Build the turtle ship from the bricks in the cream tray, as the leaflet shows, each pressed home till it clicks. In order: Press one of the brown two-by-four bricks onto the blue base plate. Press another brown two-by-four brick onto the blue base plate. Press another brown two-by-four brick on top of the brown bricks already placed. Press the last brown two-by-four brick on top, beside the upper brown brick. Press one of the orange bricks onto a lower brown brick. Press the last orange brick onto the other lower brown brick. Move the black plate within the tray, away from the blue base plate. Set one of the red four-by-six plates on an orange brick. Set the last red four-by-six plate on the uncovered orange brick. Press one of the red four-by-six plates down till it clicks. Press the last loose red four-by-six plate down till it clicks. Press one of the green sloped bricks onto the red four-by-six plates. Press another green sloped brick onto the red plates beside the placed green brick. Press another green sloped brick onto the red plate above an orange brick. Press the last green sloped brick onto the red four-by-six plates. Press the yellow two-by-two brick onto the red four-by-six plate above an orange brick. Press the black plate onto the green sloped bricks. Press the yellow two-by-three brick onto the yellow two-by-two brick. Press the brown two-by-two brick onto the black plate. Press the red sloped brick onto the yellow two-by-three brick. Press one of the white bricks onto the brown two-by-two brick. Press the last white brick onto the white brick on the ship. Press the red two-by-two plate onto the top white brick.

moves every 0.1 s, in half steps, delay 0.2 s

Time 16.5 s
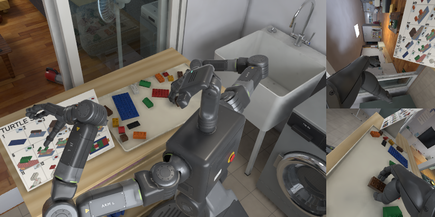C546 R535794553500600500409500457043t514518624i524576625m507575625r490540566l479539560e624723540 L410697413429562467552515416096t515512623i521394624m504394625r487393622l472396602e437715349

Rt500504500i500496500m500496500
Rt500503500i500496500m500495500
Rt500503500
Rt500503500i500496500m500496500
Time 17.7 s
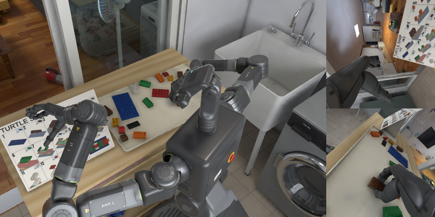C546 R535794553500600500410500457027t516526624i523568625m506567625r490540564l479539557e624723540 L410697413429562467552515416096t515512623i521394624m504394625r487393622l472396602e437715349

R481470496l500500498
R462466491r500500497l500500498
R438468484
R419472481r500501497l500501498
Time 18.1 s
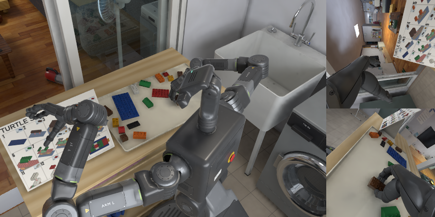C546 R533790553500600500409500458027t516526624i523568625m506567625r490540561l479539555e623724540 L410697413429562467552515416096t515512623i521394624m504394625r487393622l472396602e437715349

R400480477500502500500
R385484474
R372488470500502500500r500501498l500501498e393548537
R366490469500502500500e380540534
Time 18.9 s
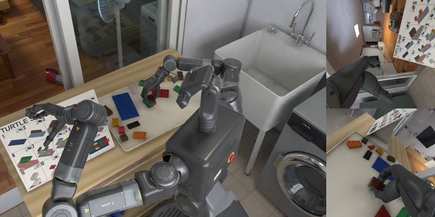C546 R491785543500600499408500460027t516526624i523568625m506567625r490542556l478541551e586740551 L409698413429562467552515416096t515512623i521394624m504394625r487393622l472396602e437715349

R401514474502502502500
R425516482
R457514490
R479512496
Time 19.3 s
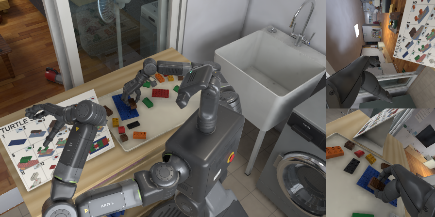C546 R469787537500600500408500461027t515526624i523568625m506567625r490542556l478541551e566744550 L409698413429563467552515416096t515512623i521394624m504394625r487393622l472396602e437715349

hold
hold
hold
hold
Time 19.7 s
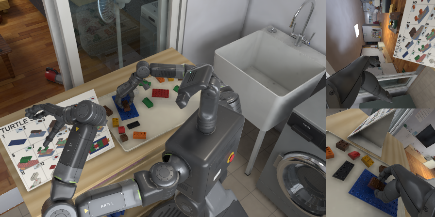C546 R464789536500600500408500461027t515526624i523568625m506567625r490542556l478541551e563745549 L409698413429563467552515416096t515512623i521394624m504394625r487393622l472396602e437715349

hold
hold
R504498499
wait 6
R507500497500498502500
R511504494501494504500
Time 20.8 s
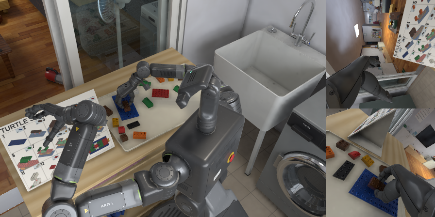C546 R465789536500600500408500461027t515526624i523568625m506567625r490542556l478541551e563745549 L409698413429563467552515416096t515512623i521394624m504394625r487393622l472396602e437715349

R511506494
R506508497498496502500
R504508499
R502510500
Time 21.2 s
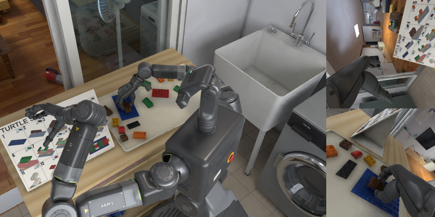C546 R466790535498600500409498459027t515526624i523568625m506567625r490542556l478541551e565746549 L409698413429563467552515416096t515512623i521394624m504394625r487393622l472396602e437715349

R502506500
hold
hold
hold
hold
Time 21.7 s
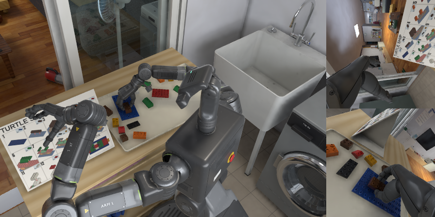C546 R466792535498600500409498458027t515526624i523568625m506567625r490542556l478541551e565746549 L409698413429563467552515416096t515512623i521394624m504394625r487393622l472396602e437715349

R502498502
R500494502
hold
R500496500498500500500
R502502500
R504506499
hold
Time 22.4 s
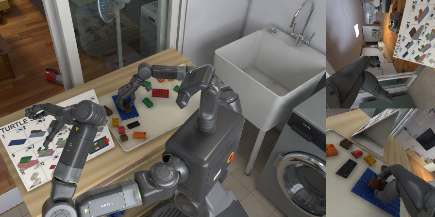C546 R466792535498600499409498458027t515526624i523568625m506567625r490542556l478541551e565746549 L409698413429563467552515416096t515512623i521394624m504394625r487393622l472396602e437715349

hold
R502502500
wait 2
R502504500t501524493i499488497m499487495r500501501
R504510499502500498500t503534487i499484495m499482492
R504516499t503535487i499483495r500501500
R504520499501500496500t503535486m500482492
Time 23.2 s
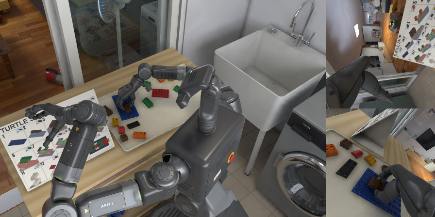C546 R466792535498600499409498458026t515526624i523567625m506566624r490543556l478541551e565747548 L409698413429563467552515416096t515512623i521394624m504394625r487393622l472396602e437715349

R504526501
R506530501
R506534501t504536485i497484495m499483493
R506536501
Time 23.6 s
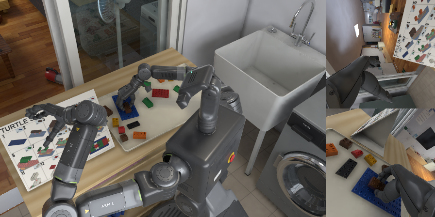C546 R466792535498600500409498459025t515526624i524567625m507566624r490543556l478541551e564747548 L410697413429562467552515416096t515512623i521394624m504394625r487393622l472396602e437715349

R506534501
hold
hold
hold
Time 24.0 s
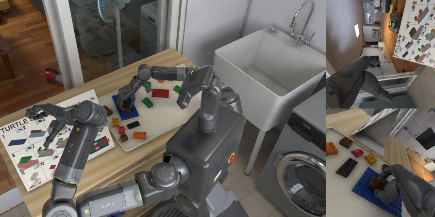C546 R466793535498600500409498459025t515527624i523567625m507567624r490543556l478541551e564747548 L410697412429562467552515416096t515512623i521394624m504394625r487393622l472396602e437715349

R506528499t503530489i499486496m498485495
R506518499t503526491i499488497m498487496
R504512499500500498500t502523493i499490498m499488497
R504508501498500500500t502521494i499491498m500489497
R504506501t502520495
R504504499t502519495i499492498m499490497
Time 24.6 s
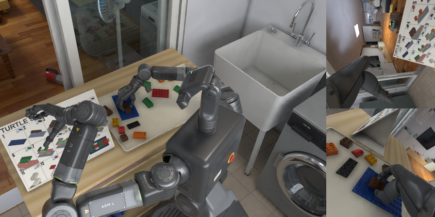C546 R466793535498600499409498459026t515526624i524567625m506567625r490543556l478541551e565747548 L409698413429563467552515416096t515512623i521394624m504394625r487393622l472396602e437715349

R504502499t502518495
hold
Rt502517495
R504502499m500491497
Ri499493498
hold
Rt501516496
R502498500t501512497i500494499m500493498
Rt500504499i500498499m500498499
Rt500499500i500501500m500501500
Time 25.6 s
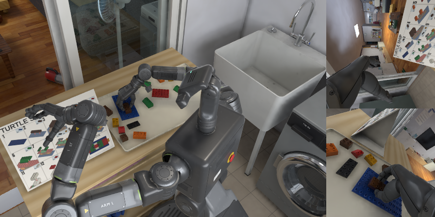C546 R466793535498600499409498459029t515525624i524569625m506568625r490543556l478541551e565747548 L409698413429563467552515416096t515512623i521394624m504394625r487393622l472396602e437715349

R504496499t500499500m500501500
R504492499t500499500i500502500m500502500
R502484500t500498500i500503500m500502500
R500474500t500495500i500506500m500507500r500499501l500499501
R496458499500498500500t500495500m500506500r500500503l501498503
R487446498500494500500t500496500r500498506l501498505
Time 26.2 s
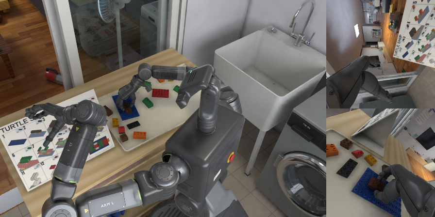C546 R466791535498600499409498459033t515523624i524571625m506570625r490543556l478541551e565746549 L409698413429563467552515416096t515512623i521394624m504394625r487393622l472396602e437715349

R460448494500482500500r500499503
R429464489502470500500r500497504
R404490486502462498500r500499505l500500502
R395512486502460498500
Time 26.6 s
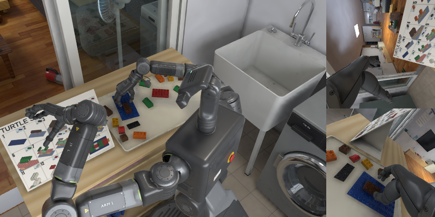C546 R461782535498600499412498452042t515519624i524575625m506576625r490541561l479539556e556743547 L410697413429562467552515416096t515512623i521394624m504394625r487393622l472396602e437715349

R410526487502464498500r500500502l500500502
R433528489502472500500r500500501l500500502
R462522495502484502500
R484514499502492502500l501500502
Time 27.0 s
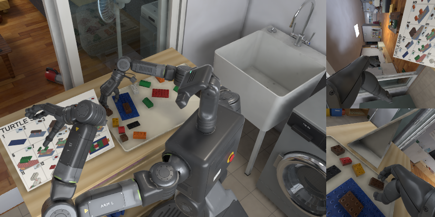C546 R443785532501600499427500432042t515518624i524575625m506576625r490540565l478539558e532741536 L409698413429563467552515416096t515512623i521394624m504394625r487393622l472396602e437715349

R498508502
hold
R502500500
hold
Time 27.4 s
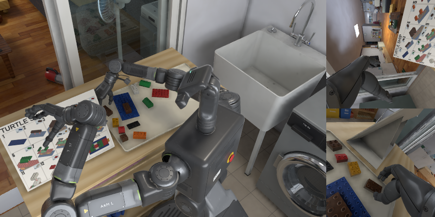C546 R439788531500600500431500428042t515518624i524575625m506576625r490540566l479539560e528741533 L409697413429563467552515416096t515512623i521394624m504394625r487393622l472396602e437715349

hold
R506504499
R508512498
R508524500
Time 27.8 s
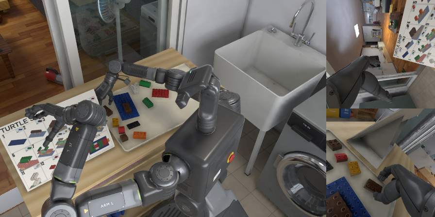C546 R439788531500600500431500428042t515518624i524575625m506576625r490540566l479539560e528741533 L409698413429563467552515416096t515512623i521394624m504394625r487393622l472396602e437715349

R506528501
R506524499
R504514499
hold
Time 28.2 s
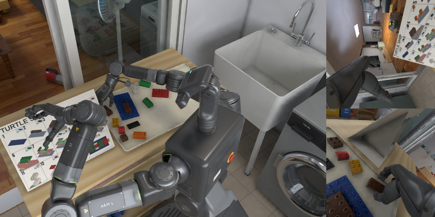C546 R440793531500600500431500428042t515518624i524575625m506576625r490540566l479539560e529744533 L409698413429563467552515416096t515512623i521394624m504394625r487393622l472396602e437715349

R502500502
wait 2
Rt500504500i500496500m500495500
hold
Rt500504500i500496500m500495500
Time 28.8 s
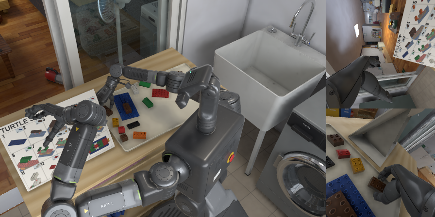C546 R440794531500600500431500428042t515518624i524575625m506576625r490540566l479539560e529745532 L409698413429563467552515416096t515512623i521394624m504394625r487393622l472396602e437715349

Rt500503500i500496500m500495500
Rt500503500i500496500m500495500
Rt500503500i500496500m500495500
Rt500500501i500496500m500499500
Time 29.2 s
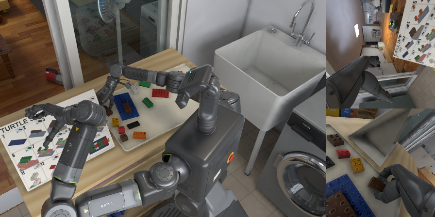C546 R440794531500600500431500428032t515523624i524570625m506569625r490540566l479539560e529745532 L409698413429563467552515416096t515512623i521394624m504394625r487393622l472396602e437715349

Rt500499500i500496500
Rt500504499i500499500m500497499
Rt501512497i500498499m500494498r500500498l500500498
Rt502518495i499495498m500492497r500500497l500500497
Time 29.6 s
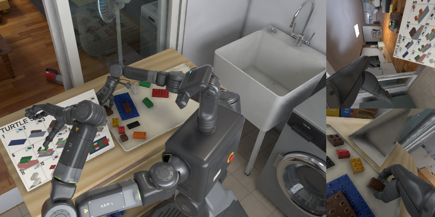C546 R440794531500600500431500428030t515522624i524567625m506567625r490540566l479539560e529745532 L409698413429563467552515416096t515512623i521394624m504394625r487393622l472396602e437715349

Rt502518496i499493498m500492497
R504492499m500491497r500500497l501500497
R504484499t501516496r500500497
R509472506500502500500l501501498
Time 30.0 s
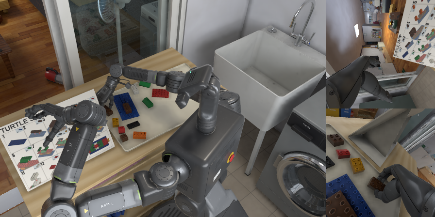C546 R440794531500600500431500428027t516525624i524567625m507566625r490540563l479539557e529745533 L409698413429563467552515416096t515512623i521394624m504394625r487393622l472396602e437715349

R517462515498508500500r500500497l500500498e523482522
R532456530498516500500
R547458544500526500500r500501497l500500498
R560462558500534500500
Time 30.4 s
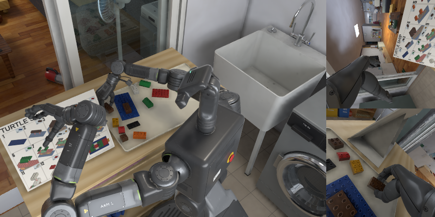C546 R442788534500600500427500431027t516525624i524567625m507566625r490540560l479539554e533742537 L409698413429563467552515416096t515512623i521394624m504394625r487393622l472396602e437715349

R572472567500542500500
R572486565500540500500r500501498l500501498
R562502555500534500500
R542514537498522500500
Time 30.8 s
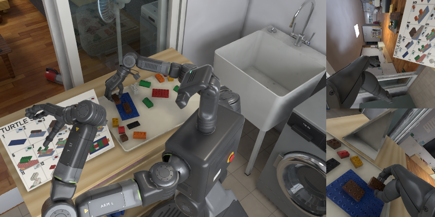C546 R454783546500600500413500452027t516525624i524567625m507566625r490541558l479540552e549741546 L409698413429563467552515416096t515512623i521394624m504394625r487393622l472396602e437715349

R522516520500512500500r499501499l500501499
R509512506
hold
R502500500500500500500
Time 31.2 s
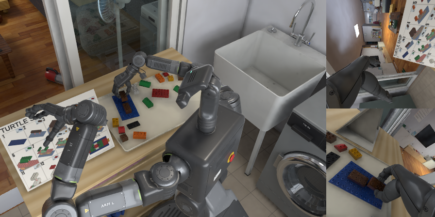C546 R460785551500600500408500461027t516525624i524567625m507566625r490542556l478541551e556743547 L409698413429563467552515416096t515512623i521394624m504394625r487393622l472396602e437715349

hold
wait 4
R502508498500498502500
R501520496501494504500
R501528496
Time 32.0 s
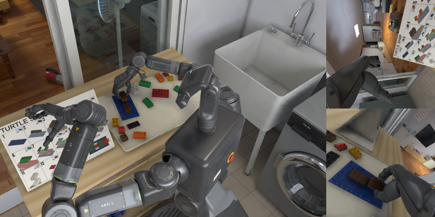C546 R460786551500600500408500461027t516525624i524567625m507566625r490542556l478542551e556743547 L409698413429563467552515416096t515512623i521394624m504394625r487393622l472396602e437715349

R502522498
R502514498
R504506497
R504506497e504496501
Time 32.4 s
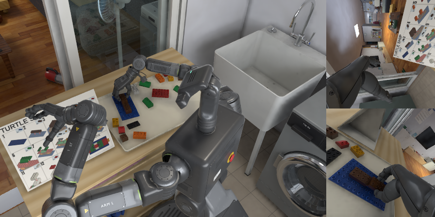C546 R459791550499600500409499459027t516525624i524567625m507566625r490542556l478542551e556746547 L409698413429563467552515416096t515512623i521394624m504394625r487393622l472396602e437715349

R504504499
R504504499
hold
hold
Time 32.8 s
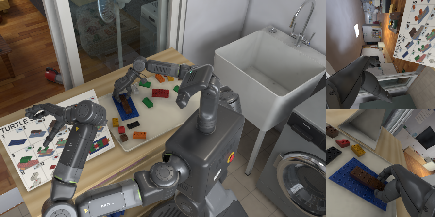C546 R460792550498600500409499459027t515525624i524567625m507567625r490542556l478542551e557745547 L409698413429563467552515416096t515512623i521394624m504394625r487393622l472396602e437715349

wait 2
R502504500t502525492i499488497m499486494r500501500l500500501
R504510499t503534487i498483495m498481492
R504516501502500498500t503535486
R504520501t503536486i497483495m499481492l501500500
R504526501
R506530501i498483494
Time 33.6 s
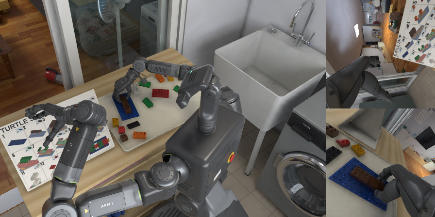C546 R460792550498600501409499459026t515526624i524566625m505566625r490543556l478542551e556746547 L409697413429563467552515416096t515512623i521394624m504394625r487393622l472396602e437715349

R507534503
R507538503
R507536503
hold
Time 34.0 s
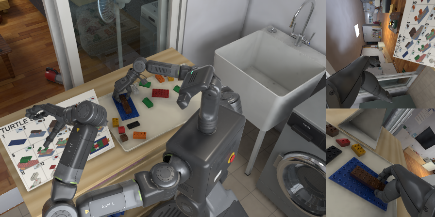C546 R460793550498600501409498459025t515526624i524566625m506566625r490543556l478542551e557746547 L410697412429563467552515416096t515512623i521394624m504394625r487393622l472396602e437715349

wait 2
R507528503t504531489i498486496m499484494
R507520503t503527491i498488497m499486495
R504514501t503524492i499489497m500487495
R505510503498500498500t502522493i499490497m500488496
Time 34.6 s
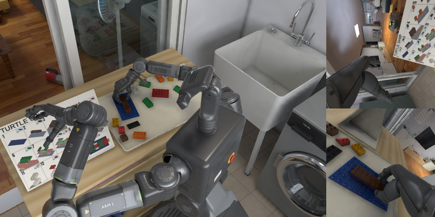C546 R460793550498600501409499459026t515526624i523566625m506566625r490543556l478542551e557746547 L410697412429563467552515416096t515512623i521394624m504394625r487393622l472396602e437715349

R504506501498500500500t502521494m500489496
R504504501t502520495i499491498m499490497
R504504501t501519495i499492498
Rt501518495
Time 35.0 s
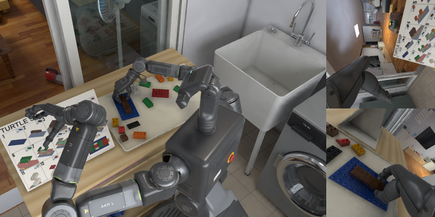C546 R460793550498600500409498459027t515525624i524567625m506566625r490543556l478542551e557746547 L409698413429563467552515416096t515512623i521394624m504394625r487393622l472396602e437715349

R504504501
hold
Rt501517496
R502498500500500500500t501513497i499494498m500492497
R504500501t500504499i500498499m500497499
Rt500500499i500501500m500501500
R504498501t500499500i500501500
R504496499t500499500i500502500m500502500
R504486499t500498500i500502500m500502500
R504476501t500495500i500506500m500508500r500499501l500499501
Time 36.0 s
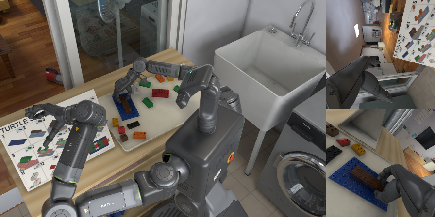C546 R460793550498600500409498459030t515523624i524568625m506568626r490543556l478542551e557746547 L409698413429563467552515416096t515512623i521394624m504394625r487393622l472396602e437715349

R507458505r500498504l500498504
R516448511500502500500r500499504l500499503
R538444527500504500500i500502501r500499507l501499505
R563450543500508498500l501499504
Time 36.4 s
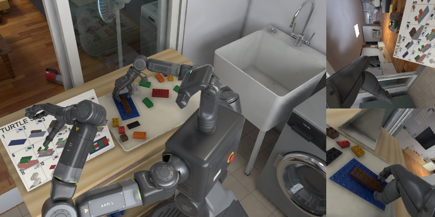C546 R461788551498600500409498459041t515519624i524574625m506575626r490541558l478540553e558744548 L409698413429563467552515416096t515512623i521394624m504394625r487393622l472396602e437715349

R587464560500510498500i500501500r500499505l501499504
R603474570500512500500r500500502e589478515
R615486579500514500500r500500502l500500502
R620492583500514500500l500500501
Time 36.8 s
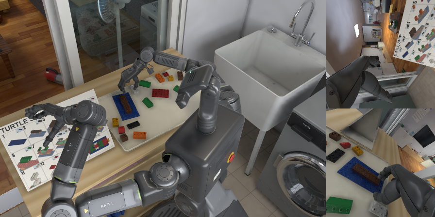C546 R473779560499600500407499464043t515518624i524575625m506576626r490540565l479539558e571740551 L409698413429563467552515416096t515512623i521394624m504394625r487393622l472396602e437715349

R620500585498514498500
R620502585498514498500
R620508585500516498500
R620512585500516498500
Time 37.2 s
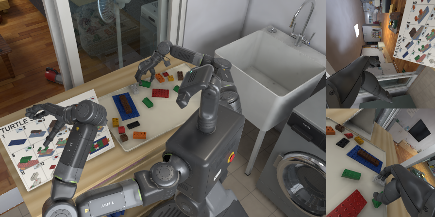C546 R495778576499600500404499472043t515518624i524576625m506576626r490540566l478539560e588737551 L410697413429562467552515416096t515512623i521394624m504394625r487393622l472396602e437715349

R620516583500514500500
R618518581500514500500e547486491
R611522578500514498500e533488492
R602524572500514498500e521492494
